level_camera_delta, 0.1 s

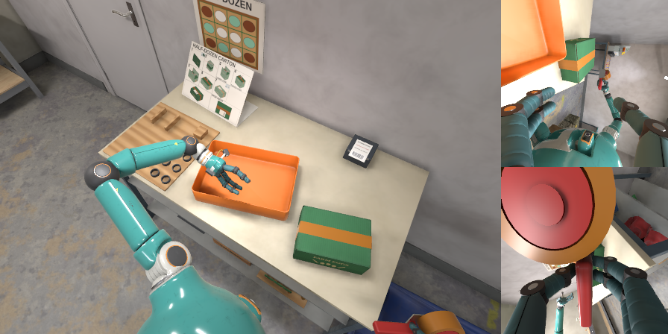R 473 969 68, -8 31 95, -11 94 -32, 16, tips 0 -17 145, 12 16 146, -12 16 146. L -38 876 522, 80 38 -47, 35 -92 -16, 86, tips 0 52 146, 12 -51 147, -12 -51 147. Base. Camera 1117, 0 83 56, 100 1 0

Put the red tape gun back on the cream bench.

R501500500500500499485t500526488i500474487m500479491 L501500500500500500499t500501500i500500500m500500500 B528477548
